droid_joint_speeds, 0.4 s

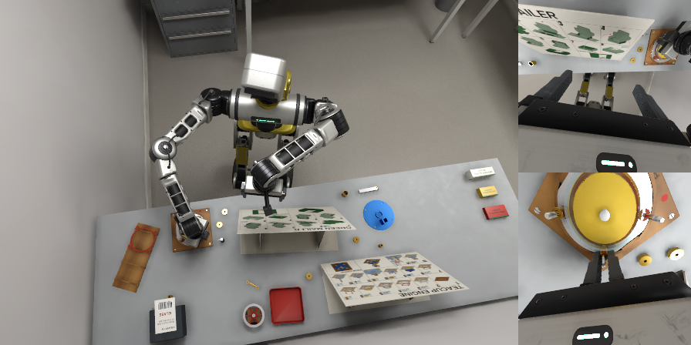R joints 104 30 -123 69 112 -71 137, 556 -221 43, 1 2 -100, -97 26 0, 12. L joints 142 1 -123 58 -32 99 -135, 449 19 362, 0 0 -100, 0 -100 0, 110. Torso joints 349. Base. Camera 743 21 1329, -36 -2 -93, -10 99 2

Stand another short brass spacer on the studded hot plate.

[-0.02, 0.00, 0.00, -0.01, -0.01, 0.02, 0.00, 1.00, 0.00, 0.00, 0.00, 0.00, 0.00, 0.00, 0.00, 0.00, 0.001, 0.000, 0.000, 0.000]
